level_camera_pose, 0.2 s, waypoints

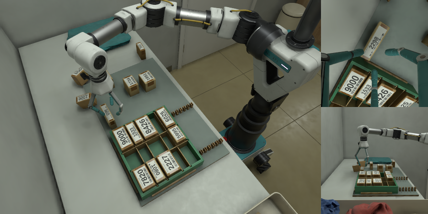R -219 758 519, 1 100 0, 85 0 52, 54, tips 0 -34 200, 29 17 199, -29 17 199. Base. Camera 875, -1 82 57, 100 1 0
R445690380501600500585500552054t500500500i500500500m500500500 B500500500

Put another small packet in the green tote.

R440692384500600500585500553055m499500500
